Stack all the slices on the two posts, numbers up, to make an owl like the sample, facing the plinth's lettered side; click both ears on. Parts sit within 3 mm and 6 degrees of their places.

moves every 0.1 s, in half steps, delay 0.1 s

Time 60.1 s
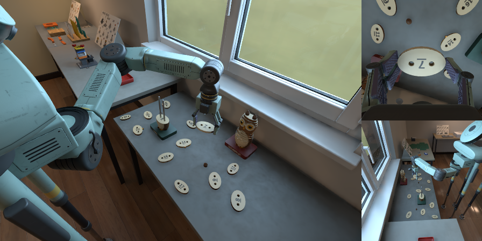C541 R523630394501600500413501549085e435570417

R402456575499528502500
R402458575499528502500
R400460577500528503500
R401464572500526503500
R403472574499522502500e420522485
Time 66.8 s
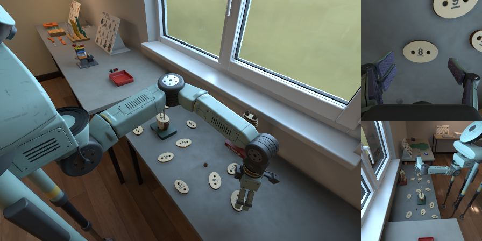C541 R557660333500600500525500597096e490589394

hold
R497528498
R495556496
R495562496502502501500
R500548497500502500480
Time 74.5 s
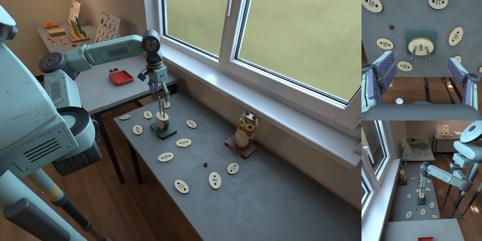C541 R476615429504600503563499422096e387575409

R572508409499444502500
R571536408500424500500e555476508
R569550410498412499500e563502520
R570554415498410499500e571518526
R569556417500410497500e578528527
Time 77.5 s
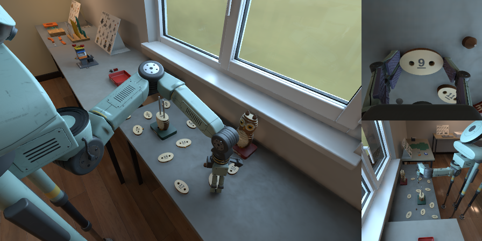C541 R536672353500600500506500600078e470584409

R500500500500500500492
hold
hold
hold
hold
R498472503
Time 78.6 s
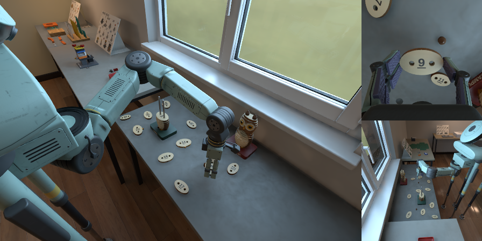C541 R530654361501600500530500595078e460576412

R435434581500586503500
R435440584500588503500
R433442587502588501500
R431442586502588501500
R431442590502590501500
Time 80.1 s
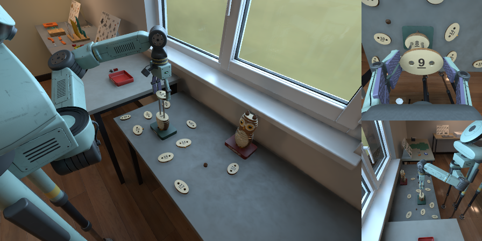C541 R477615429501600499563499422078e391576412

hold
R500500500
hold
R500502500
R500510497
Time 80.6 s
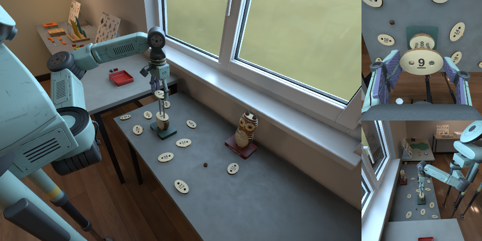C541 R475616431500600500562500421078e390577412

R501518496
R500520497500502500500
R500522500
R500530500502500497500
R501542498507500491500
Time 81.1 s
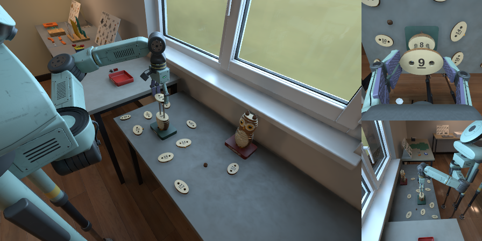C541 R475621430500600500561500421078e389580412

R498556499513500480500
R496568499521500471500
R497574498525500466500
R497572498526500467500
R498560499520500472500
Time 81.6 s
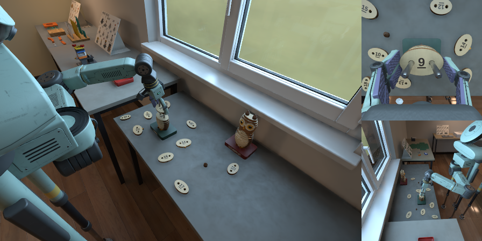C541 R475638429523596518562500421078e374594407

R500544497513500480510
R500522497506500492500
R498508499
R499500502500500500500
hold
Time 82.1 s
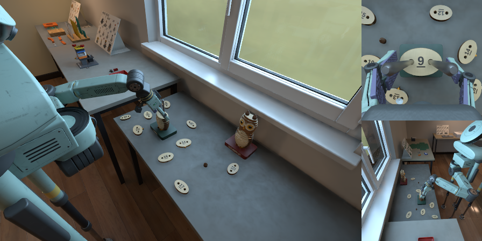C541 R474646429535590527561500421088e365606399

R500500500
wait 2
R502470501493500509504
R500434503484500520500
R503404502478500531500
R505386504473500537471
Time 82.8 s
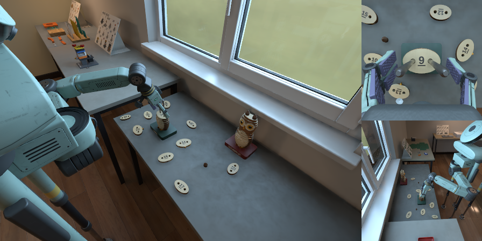C541 R474639430528593522562500421092e369598403

R501378508470500538500
R492380517474498533500
R464416545484482520500
R436464574494462508500
R424512585499442502500
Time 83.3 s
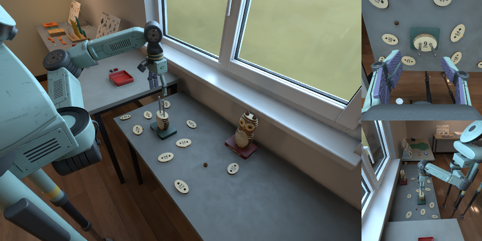C541 R472610435501600500566500425071e388574410

R430548582500428500500
R444582568502422501500
R456604549502422501500
R467614535502422501500
R475618528502422501500
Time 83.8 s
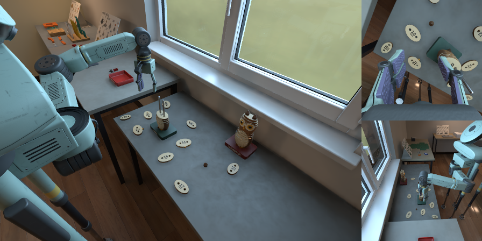C541 R455625454500600499598500479063e380580407

R481618523501428498500
R483612518501438498500
R488590511500460500500
R495564506502482501500
R498532503
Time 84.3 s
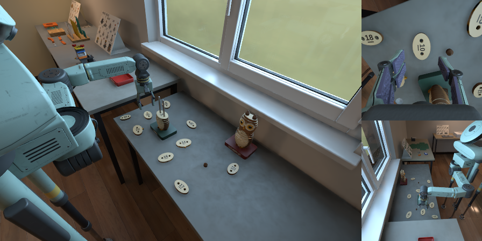C541 R450655460500600499593500538063e376592407

R499510502
hold
hold
R501528498
R500554500500498500500
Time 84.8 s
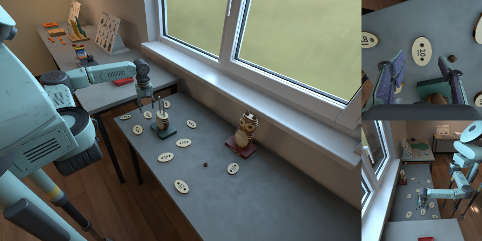C541 R449659460500600500592500540063e376594408

R502558501
R500544500501498498478
R500524500
R500506500500500500500
hold
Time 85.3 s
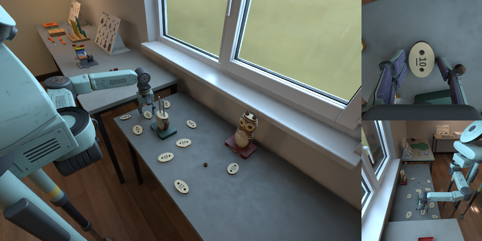C541 R449671460500600500591500541057e376600408

hold
hold
hold
R500500500500500500492
hold
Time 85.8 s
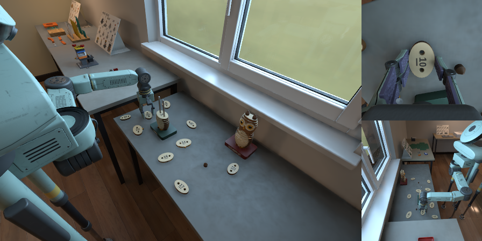C541 R450671460500600500591500541047e376600408

hold
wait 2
R498472499
R501438498500498500500
R505404494500494500500
R510386487498492499500
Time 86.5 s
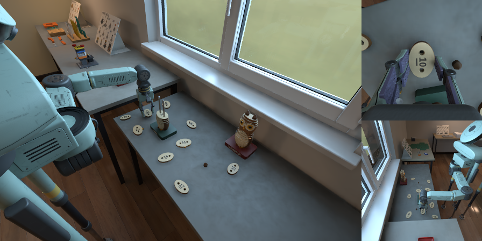C541 R450664460500600500591500541047e376596408

R515376481500488500500
R520374478499486502500
R525374472499486502500
R530382465497486500500
R541394451498486499500
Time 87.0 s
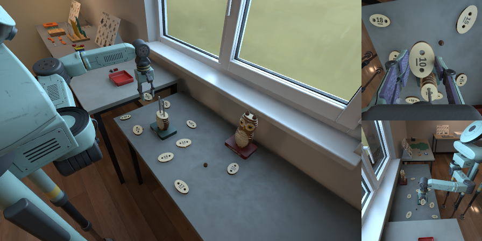C541 R454632455500600500586500551047e378579406

R555410437500488500500
R568448421499488502500
R573480415497488500500
R562504429
R540516453498498499500
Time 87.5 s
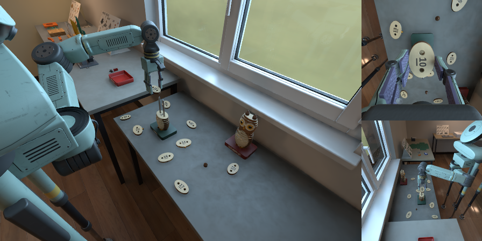C541 R470613436500600500579500561047e386567406

R520514475
hold
hold
hold
R503510502
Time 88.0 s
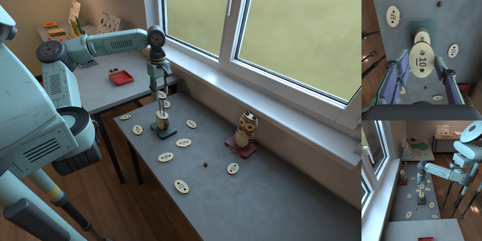C541 R475615430500600499578500562047e389566407

R503522502
R502526501
R499526502
R499538502
R502558501
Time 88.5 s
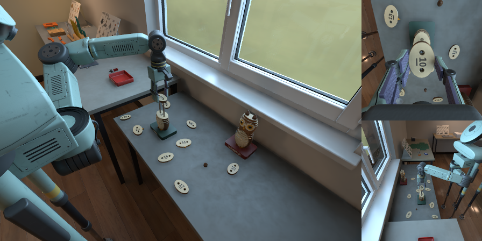C541 R475620430500600499579500562047e388568408

R502578501
R502586501
R502574501
R502556501501500498510
R502530501
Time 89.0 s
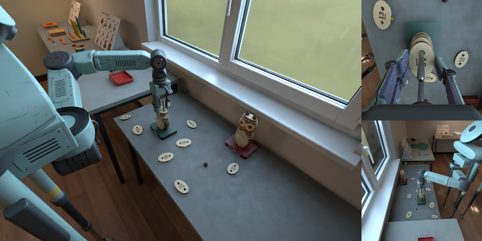C541 R475639430500600499578501562047e387577410

hold
R500500500
hold
hold
hold
R500468500500500500514
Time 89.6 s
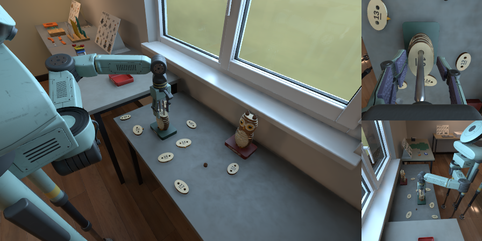C541 R476643430501600500578500562057e387579411

R500430500
R500398500
R500380500499500502520
R505370497
R517380488
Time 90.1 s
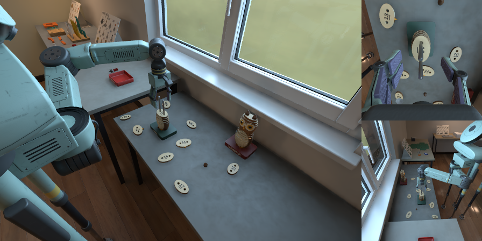C541 R475623430500600500578500562077e388570408

R549420465502498501500e546470506
R580472441502496501500e568492524
R597518429499494502500
R599544428500494500500
R596556428500494500500e586532533
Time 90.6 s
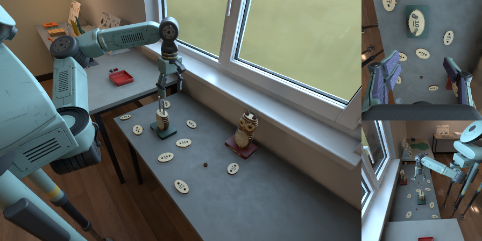C541 R491607419500600500577500564081e402563411

R592560430498494499500e590540531
R593564431498494499500e592526520
R592562433501494498500
R593564431501494498500
R592564433498494499500
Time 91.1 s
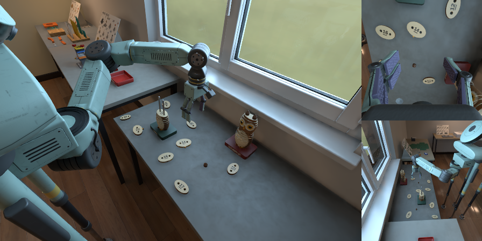C541 R514621402499600500573501568081e428569416

R592564433500494497500
R595566430500494497500
R590566431500494497500
R589568433500494497500
R587572436501494498500
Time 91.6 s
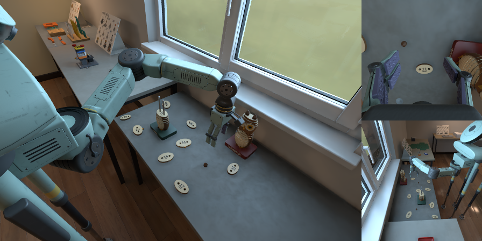C541 R539639384499600500569501572081e456575413

R578572444
R558566459500498497500
R534552476
R516530490
hold
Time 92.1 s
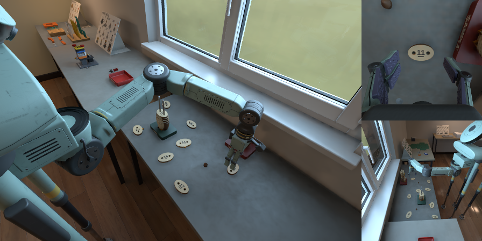C541 R559658369499600500566501575081e477585405

hold
R500500503500500500500
hold
hold
R497530498
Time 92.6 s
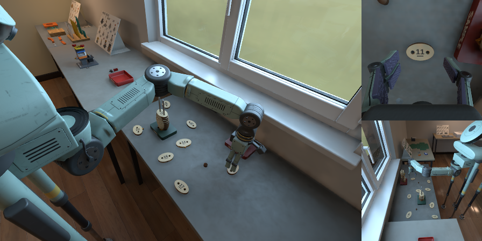C541 R559659369500600500566500575081e477586405

R495556496
R495560496
R498544499500500500479
R500526500
R500508500
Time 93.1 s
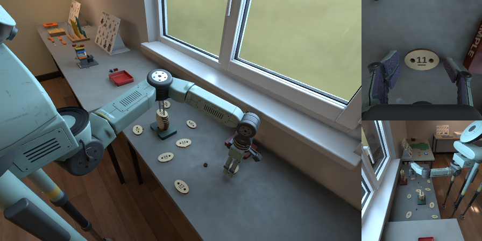C541 R559670368500600500566500575081e478591405

hold
hold
hold
hold
R500500500500500500492
hold
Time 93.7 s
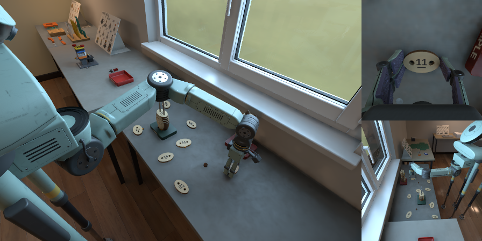C541 R559671368500600500566500575066e478592405

hold
hold
hold
R498470503
R488440508500504500500
R467418525500518500500
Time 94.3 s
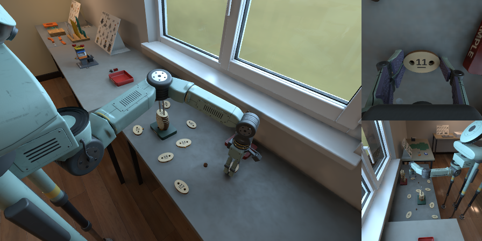C541 R558667368500600500567500575065e478590405

R444412542500534500500
R427414557500548500500
R416422564499558502500
R411432567499564502500
R410438569500564503500
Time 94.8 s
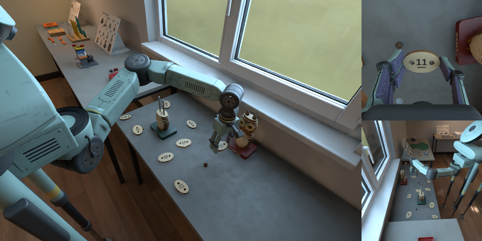C541 R541645381501600500590499543065e459579413

R407440572502564501500
R404442572500566503500
R404444572500566503500
R404442572500566503500
R405444570500564503500
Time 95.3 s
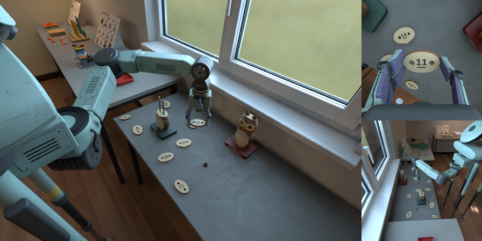C541 R515629400501600500599499484065e429576419

R407446572500562503500
R403448574499564502500e407492485
R404454572499562502500e411486477
R403464574502554501500e416488474
R408478570502542501500e421486470
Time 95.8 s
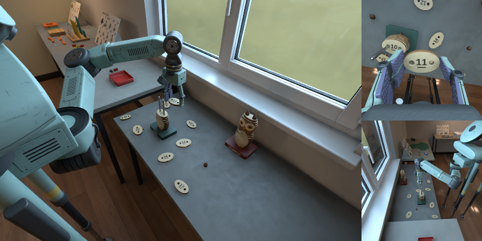C541 R490615419501600499574499432065e404575416

R427498557502526501500e440494475
R449514539e460508486
R478514518499502502500
hold
R500500500
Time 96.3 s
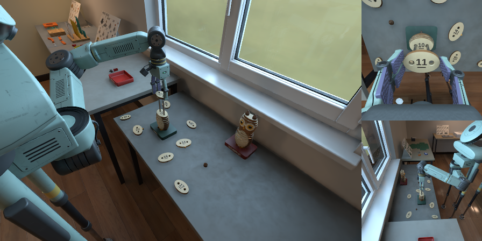C541 R476616430500600499562499421065e390576411

hold
R500502500
R498510499
R498518499
R498522499501502498500
R500524500
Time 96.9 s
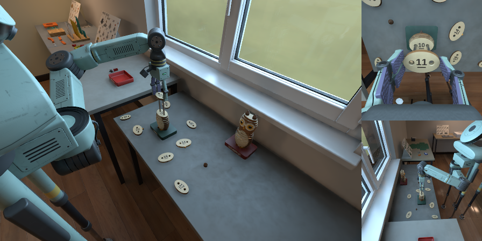C541 R475618430500600499562499421065e389577411

R500536500
R500552500
R500568500
R500578500
R500568500
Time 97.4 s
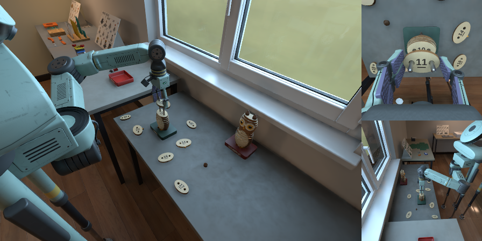C541 R475630430501600500561500421065e387583412

R500550500500500500510
R500526500
hold
R500500500
hold
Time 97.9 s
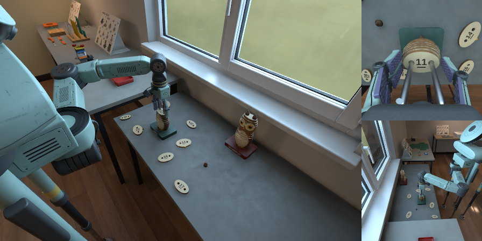C541 R475641430500600500561500421073e387589413

hold
R500468500502500501510
R500434500
R500404500
R502388501
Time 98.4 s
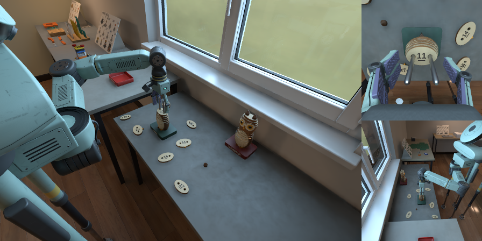C541 R475632430500600501561500421085e387585412

R506378502
R517388504
R553430514e564456510
R585486525499502502500e585480522
R591546527499504502500e583510528
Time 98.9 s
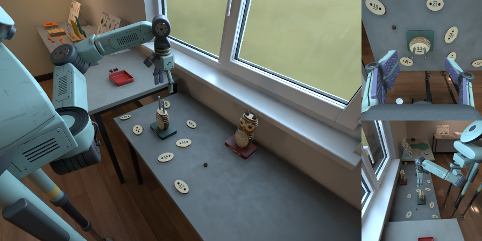C541 R483606432500600500561500421086e396571412

R581584524
R571604520501504498500
R562610519
R556614516501504498500
R554616515
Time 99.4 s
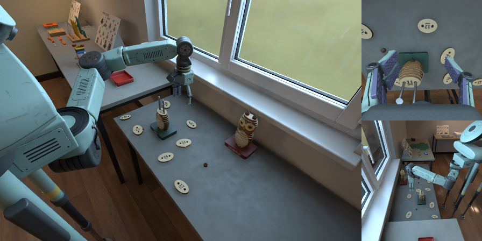C541 R503629438499600499558500419086e414579419

R553618514501504498500
R544608512
R529590508
R517566504
R509536502
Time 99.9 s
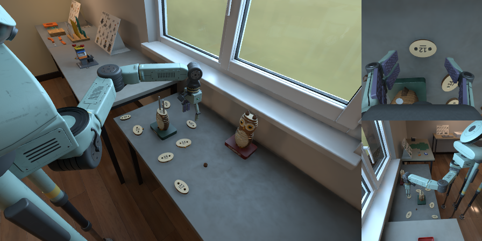C541 R514656441500600500557500418086e425593422

R503514500
hold
hold
R498530499
R500556497
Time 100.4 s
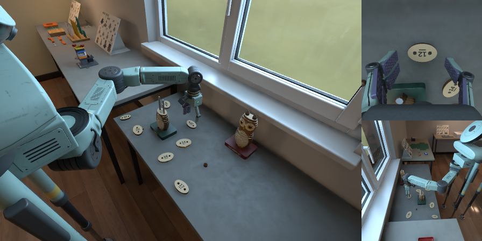C541 R514660441500600500557500418086e426596422

R500560497
R501544498500500500479
R500524500
R500508500
hold
